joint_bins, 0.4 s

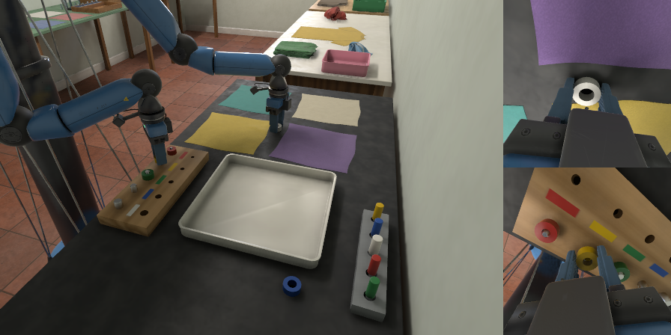R joints -40 -5 112 0 -108 -5, 324 -11 56, 0 0 -100, 71 -71 0, 31. L joints 16 29 59 0 -88 -26, 584 360 14, 0 0 -100, -17 -99 0, 39. Torso joints 721. Base. Camera 829 -702 594, -25 78 -58, 95 31 0

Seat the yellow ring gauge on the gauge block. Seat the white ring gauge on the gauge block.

128 127 122 128 135 128 75 128 128 128 128 128 128 97 128 128 128 128
